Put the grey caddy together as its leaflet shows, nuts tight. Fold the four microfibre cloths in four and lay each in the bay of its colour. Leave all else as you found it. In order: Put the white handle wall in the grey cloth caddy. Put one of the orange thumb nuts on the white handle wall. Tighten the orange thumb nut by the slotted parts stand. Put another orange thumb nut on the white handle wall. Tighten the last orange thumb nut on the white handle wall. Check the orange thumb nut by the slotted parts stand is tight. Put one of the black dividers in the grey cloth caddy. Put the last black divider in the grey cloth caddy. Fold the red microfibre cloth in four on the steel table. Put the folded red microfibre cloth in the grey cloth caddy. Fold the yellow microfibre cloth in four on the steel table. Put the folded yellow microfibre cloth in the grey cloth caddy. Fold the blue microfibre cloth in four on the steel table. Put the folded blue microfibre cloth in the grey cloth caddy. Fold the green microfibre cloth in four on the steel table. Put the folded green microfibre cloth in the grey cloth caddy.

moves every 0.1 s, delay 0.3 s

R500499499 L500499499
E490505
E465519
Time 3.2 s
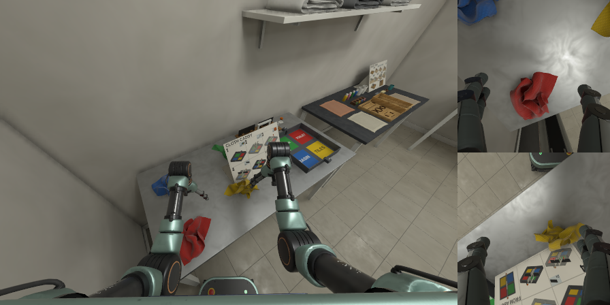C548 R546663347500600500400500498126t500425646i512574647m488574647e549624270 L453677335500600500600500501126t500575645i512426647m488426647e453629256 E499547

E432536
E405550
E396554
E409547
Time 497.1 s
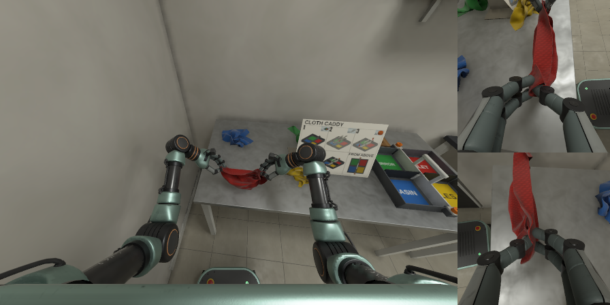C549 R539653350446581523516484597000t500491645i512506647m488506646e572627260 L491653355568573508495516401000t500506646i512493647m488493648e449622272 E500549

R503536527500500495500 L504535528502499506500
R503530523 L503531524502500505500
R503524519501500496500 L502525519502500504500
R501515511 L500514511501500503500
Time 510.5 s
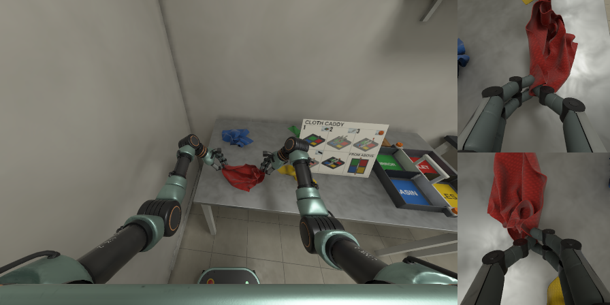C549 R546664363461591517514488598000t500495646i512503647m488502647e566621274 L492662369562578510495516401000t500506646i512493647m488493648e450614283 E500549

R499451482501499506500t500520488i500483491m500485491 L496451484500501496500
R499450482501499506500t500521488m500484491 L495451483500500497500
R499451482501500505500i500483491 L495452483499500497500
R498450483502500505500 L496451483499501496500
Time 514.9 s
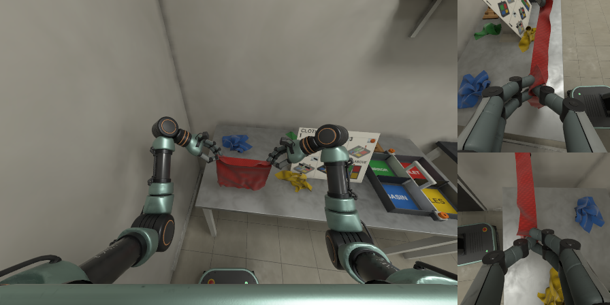C549 R544625346445580523517483597000t500495645i512502647m488502647e582622265 L487625352571570508496516401000t500506646i512493647m488493648e446620275 E500549

R495517459505497499500 L494517459505504501500
R495517460 L495517460503503501500
R495517461499499500500 L495517461499502500500
R495517462496499501500 L495517461496501500500
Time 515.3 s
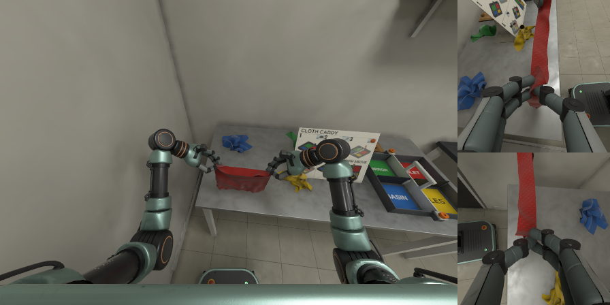C549 R542631332445580526513477597000t500495646i512501647m488502647e587627248 L486631339571570510491523403000t500506646i512493647m488493648e445628261 E500549

R495517460495499501500 L495518460495500500500
R495518462495500501500 L495518462495500501500
R497525471 L496525471
R498532483498500500500 L498532483
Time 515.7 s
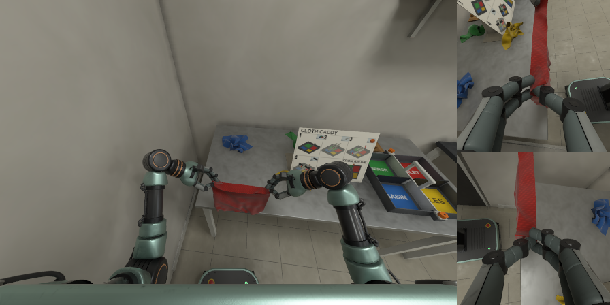C549 R540638317445580524511479597000t500495646i512501647m488502647e591627232 L484638323571570508489521403000t500506646i512493647m488493648e443632245 E500549

R499532492 L499533491499501500500
R499525496 L499525496
R499515498 L499514498
hold
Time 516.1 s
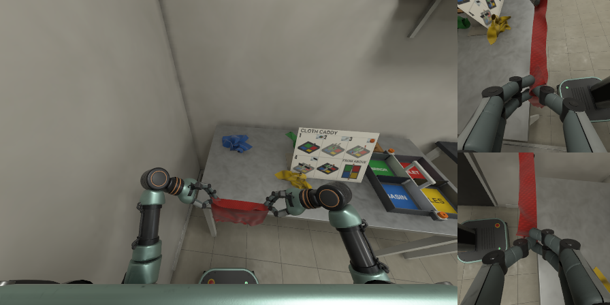C549 R539649307444580521511483598000t500495646i512501647m488502647e588627221 L483649314570571505489518402000t500506646i512493647m488493648e442633235 E500549

R500499498
hold
hold
hold
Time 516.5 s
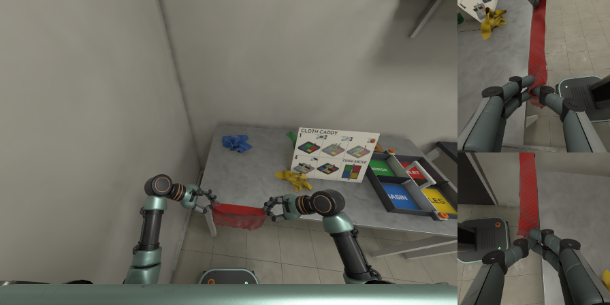C549 R539655306444581520511483598000t500495646i512501647m488502647e586627218 L483655313571571504488517402000t500506646i512493647m488493648e442633233 E500549

hold
hold
hold
hold
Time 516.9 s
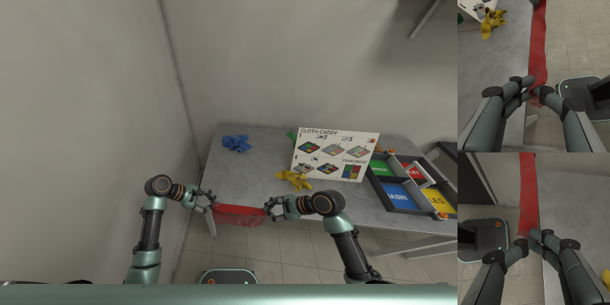C549 R539655306444581521511483598000t500495646i512501647m488502647e586627219 L483655313570571504488517402000t500506646i512493647m488493648e442633233 E500549

R501501507 L500502507
R502503516 L501504516500499500500
R503505525 L503506525
R503506530 L503507529
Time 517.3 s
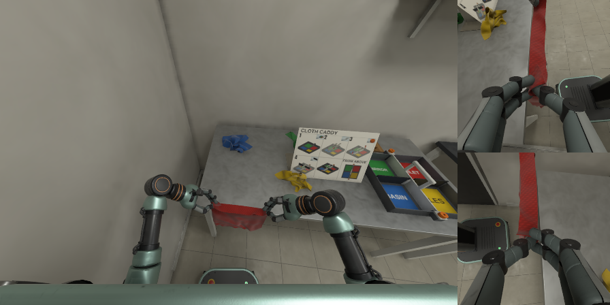C549 R539655306444581521511483598000t500495646i512501647m488502647e586627220 L483655313570571504488517402000t500506646i512493647m488493648e442633234 E500549

R504506531501500499500 L503507531
R504505530502500499500 L503506531502500500500
R503504529504500499500 L503504530503500500500
R503503530505500500500 L503503530504499500500
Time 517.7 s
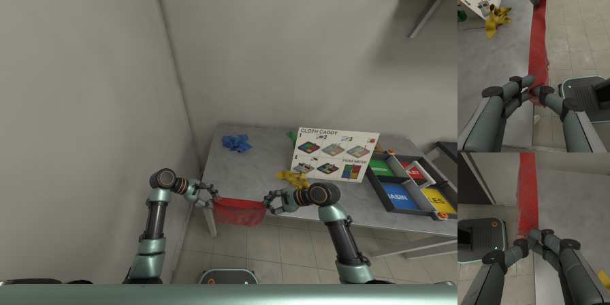C549 R540657317444581520511483598000t500495646i512501647m488502647e582630230 L484658323570571504489517402000t500506646i512493647m488493648e443632244 E500549

R503503530505500499500 L503503530505499500500
R504504531505500499500 L503504531506500499500
R503505531505500499500 L503505531506500499500
R503505531505500499500 L502506531505500500500
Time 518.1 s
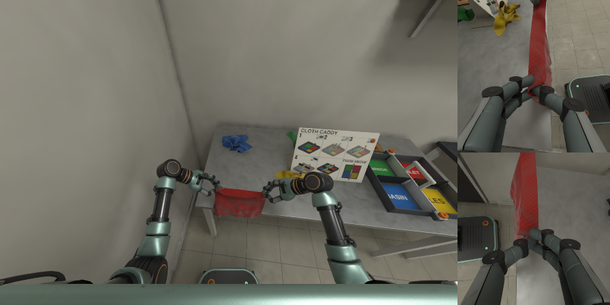C549 R542659330445580524511478597000t500495646i512501647m488502647e579630240 L485660336571570507489521403000t500506646i512493647m488493648e444630255 E500549

R503505529505500499500 L503506530505499500500
R504506529506501499500 L503506529506499499500
R504508529506501500500 L503507529506500499500
R503508529506500500500 L503508529506500500500
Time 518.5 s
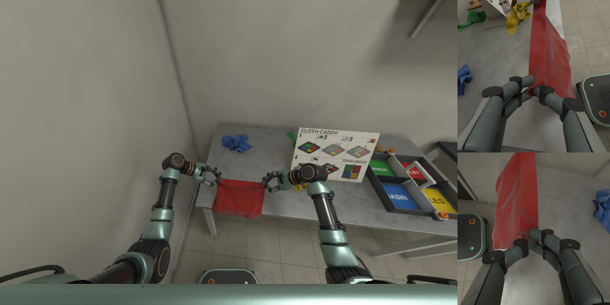C549 R543662343446579529510472595000t500495646i512501647m488502647e577630248 L487662349571569512489528405000t500505646i512493647m488493648e444627264 E500549

R503509529506500499500 L503510529506499500500
R503510528507500499500 L503511528507499499500
R503509523506500499500 L502509523506500499500
R502506516504501499500t500513494i500491496m500491496 L501506516504500500500
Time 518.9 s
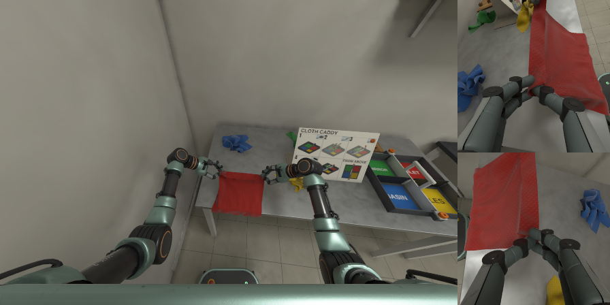C549 R545665356446576535510464593000t500495646i512501647m488502647e575628257 L488666362572567517489535407000t500505646i512493647m488493648e444622273 E500549

R500503508503501499500t500511494i500492496m500492496 L500502508
R500500502t500511495i500493497 L500500502
L500499499501499500500
L500499498
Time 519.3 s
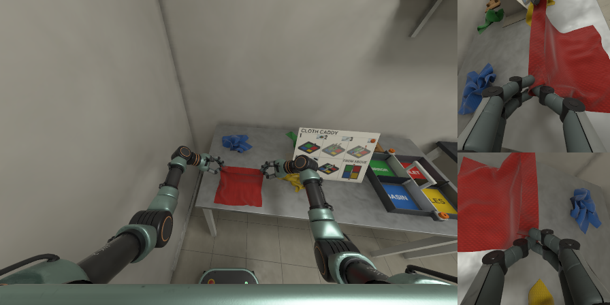C549 R546669364447575540510458590000t500495646i512501646m488502647e573626261 L489670371573565522490541410000t500505646i512493647m488493648e444617280 E500549

hold
hold
hold
hold
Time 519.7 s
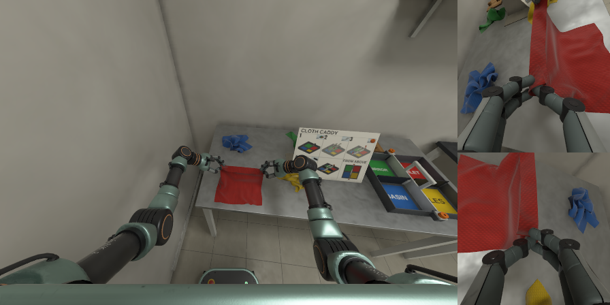C549 R546669365447574541510457590000t500495646i512501647m488502647e573626261 L489670372572565523491542410000t500505646i512493647m488493648e444618279 E500549

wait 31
R499504494502500500500 L499503494502500501500
R498509488503500500500 L499508488504500501500
R498513482505500500500 L499513481506500501500
R498514479507499500500 L499514478507500501500
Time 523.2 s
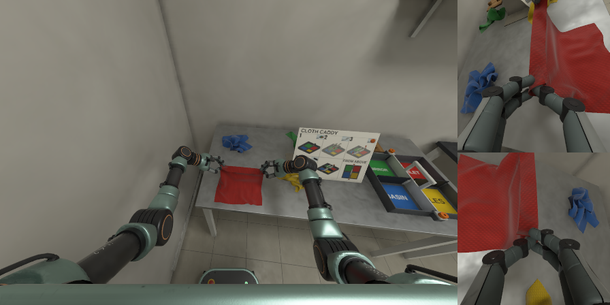C549 R546670364447574542510456589000t500495646i512501647m488502647e573627260 L489670371572565524490543410000t500505646i512494647m488493648e444618278 E500549

R498517478508500499500 L499515477508500501500
R498517478508500499500 L498516477509500500500
R498517479508500499500 L498516478508500499500
R499517479509500499500 L497516478508500498500
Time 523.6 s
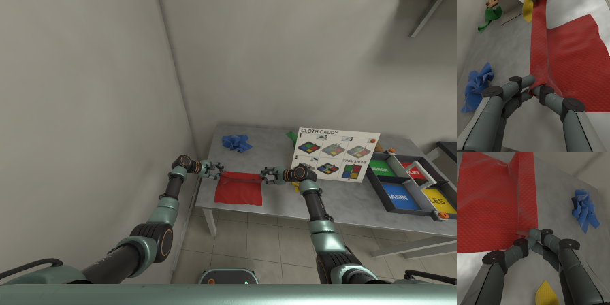C549 R545676357448571548509449586000t500494646i512501647m488503647e574630250 L489676364571564530490551415000t500505646i512494647m488493648e445625268 E500549

R498516478509500499500 L498516478509500498500
R498515479509500499500 L498516477509500499500
R498516479509500499500 L498515477509500499500
R498516480509500500500 L498515478509500499500
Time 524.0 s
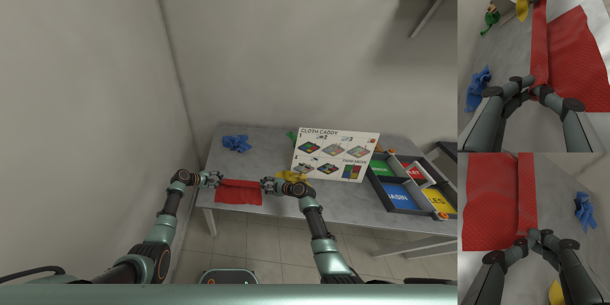C549 R545683349449565556509439579000t500494646i512500646m488503647e573632238 L488683355572559537491561421000t500505646i512494647m488493648e444629256 E500549

R498516480509500500500 L498516478509499499500
R499514482509500499500 L498515480509499499500
R500511485508500499500 L498512483508500499500
R500509488506500499500 L499509487506500499500
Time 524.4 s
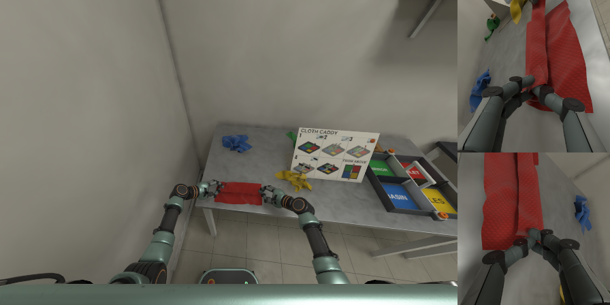C549 R544690342449558564508430571000t500494646i512500646m488503647e572632228 L487690347572553544492571430000t500505646i512494647m488493648e444632246 E500549

L500505492
R499501498
R500499500501500500500
hold
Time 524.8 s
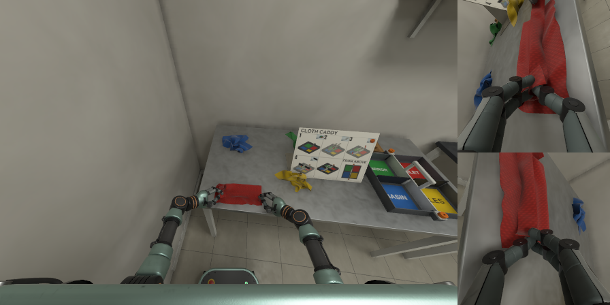C549 R544694337450553568507424565000t500494646i512500646m488503647e571632224 L487694342573548549493576436000t500505646i512494646m488493648e443633241 E500549

hold
hold
hold
hold
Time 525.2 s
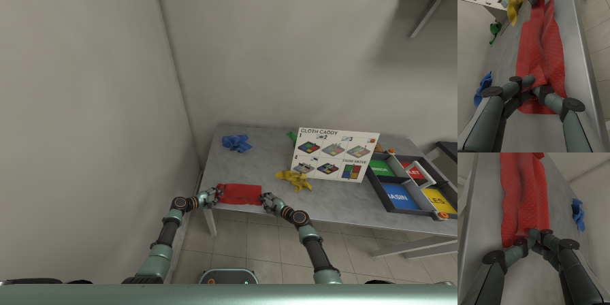C549 R544694337450552569507423564000t500494646i512500646m488503647e571632224 L487694341573548549493576436000t500505646i512494646m488493648e443633241 E500549

L500499500
hold
hold
L500499499
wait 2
R500500497 L500500496501500500500
R500501494 L499501493
R500502492 L499502491
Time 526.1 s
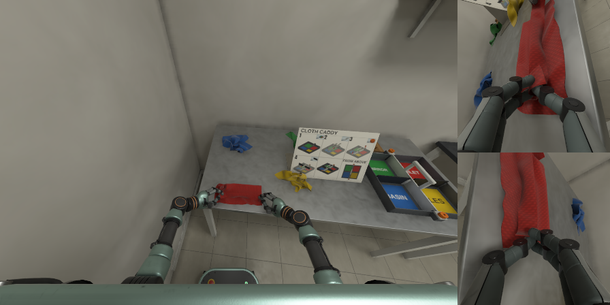C549 R544694337450553569507423564000t500494646i512500646m488503647e571632224 L487694342573548549493576436000t500505646i512494646m488493648e443633241 E500549

R500501493 L499501492
R500500495 L499501494
R500500498500500499500
hold
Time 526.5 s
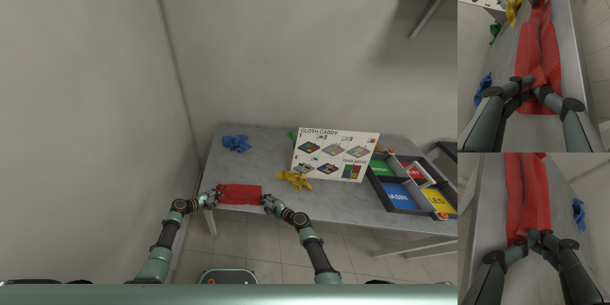C549 R544695335450553569507424564000t500494646i512500646m488503647e572631222 L487695339573548549493577436000t500505646i512494646m488493648e443633238 E500549

hold
hold
hold
Rt500510495i500495497m500493497 Lt500480489i500515493m500517492
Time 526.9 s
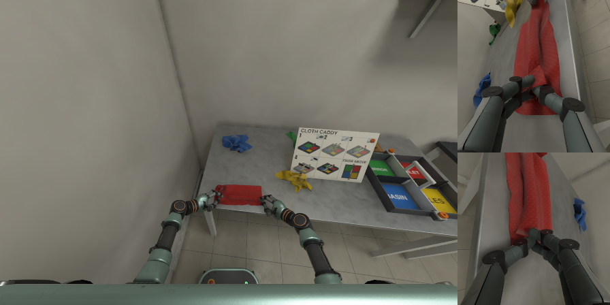C549 R544695335450553569507424564000t500494646i512500646m488503647e571631222 L487695338573548549493577436000t500505646i512494646m488493648e443633238 E500549

Rt500501498i500504499m500502499 L500499499t500492494i500505496m500506495
Rt500490499i500514500m500512500 Lt500508498i500493499m500494498
Rt500486500i500518501m500515500 Lt500514500i500488500m500489499
Rt500485500i500518501m500515500 Lt500516501i500486501m500487500
Rt500492500i500510500m500508500 Lt500510501i500491501m500491501
Rt500497500i500504500 Lm500497500
Lt500500501i500500501
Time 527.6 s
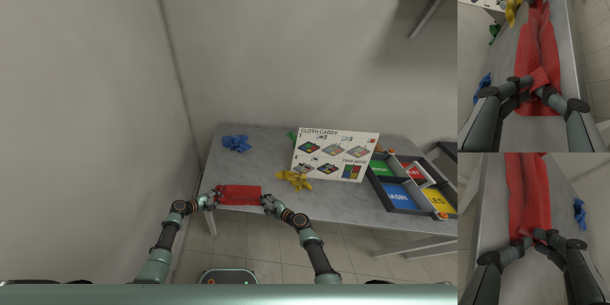C549 R544695335450553569507424564012t500484645i512513646m488514646e571631222 L487695338573548549493577436011t500514645i512487646m488486646e443633238 E500549

Ri500499500 Lt500499500
Rt500501500 Li500501500
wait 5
R504497497 L494498498
R509496494 L487497497
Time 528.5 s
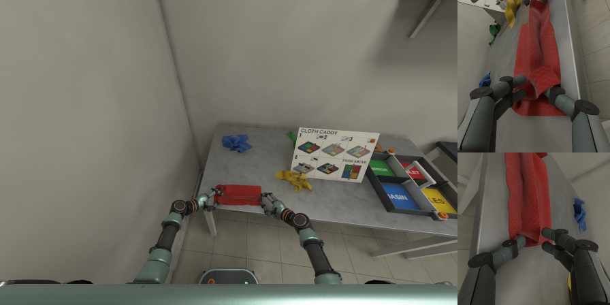C549 R544695335450553569507424564022t500480645i512519646m488519646e571631222 L487695338573548549493577436021t500520645i512482647m488481646e443633238 E500549

R514494491 L481496495
R516493490500501501500 L479494495
R515490489 L478491494
R513488489499500500500 L480487493499500500500
R512487488498500500500 L482486492498501500500
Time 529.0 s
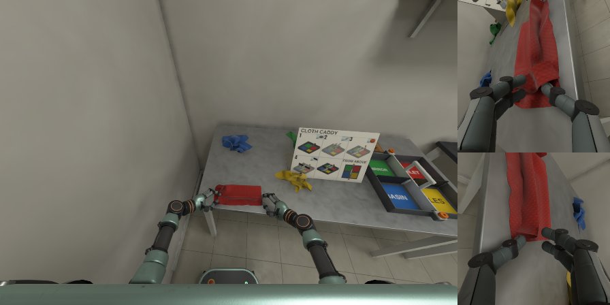C549 R549694332450553569507424564022t500480645i512519646m488519646e576630219 L482694337573548549493577436021t500520645i512481647m488481646e438633236 E500549

R512487488 L483486492498501500500
R510488490499500500500 L485488493
R507491493 L489490495499500500500
R503495496 L494494497
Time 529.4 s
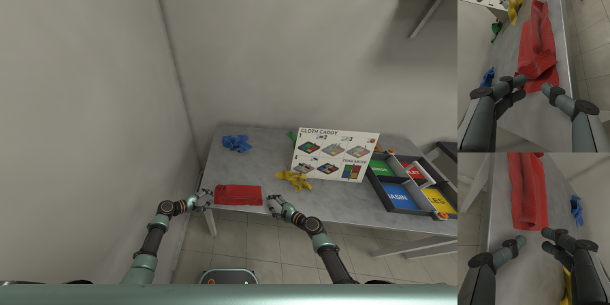C549 R554689328450554568508425566022t500480645i512519646m488519646e583627214 L474689335573549548492575435021t500520645i512481647m488481646e432633232 E500549

R501498498
R500499499500500501500
hold
hold
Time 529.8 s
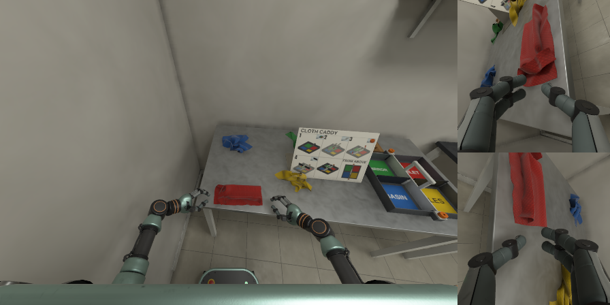C549 R557686326450555567508425566022t500480645i512519646m488519646e586625212 L470686333573550547492575434021t500520645i512481647m488481646e429632230 E500549

hold
hold
L499500500
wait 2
L499499499
